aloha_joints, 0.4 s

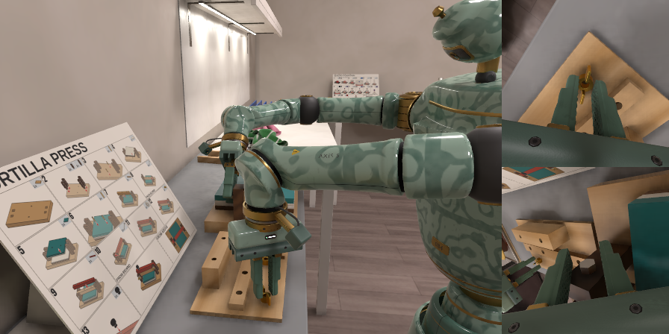R joints 101 37 -88 76 -86 68 -149, 653 -120 87, 20 61 -77, -24 -73 -64, 30. L joints 110 24 -106 67 131 -97 -12, 629 174 32, -1 0 -100, 99 13 -1, 16. Torso joints 227. Base. Camera 743 675 397, -17 -94 -29, -98 18 -1
[1.920, 0.411, -1.846, 1.162, 2.289, -1.699, -0.204, 0.14, 1.765, 0.641, -1.536, 1.322, -1.501, 1.183, -2.594, 0.28, 0.227, 0.000, 0.000, 0.000]

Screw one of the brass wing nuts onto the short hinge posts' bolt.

[1.921, 0.412, -1.846, 1.164, 2.288, -1.698, -0.203, 0.14, 1.766, 0.646, -1.537, 1.333, -1.508, 1.174, -2.586, 0.00, 0.227, 0.000, 0.000, 0.000]
